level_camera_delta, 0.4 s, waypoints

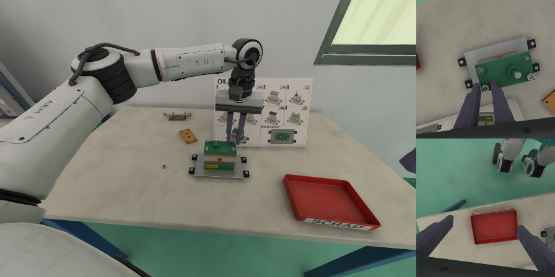R 370 156 112, -1 100 0, -92 -1 40, 128. L 88 305 379, 0 100 0, -98 0 18, 21. Base. Head 24 38. Camera 429, 0 62 78, 100 0 0

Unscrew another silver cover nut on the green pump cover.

R500500500 L500500500500570500479 E500500
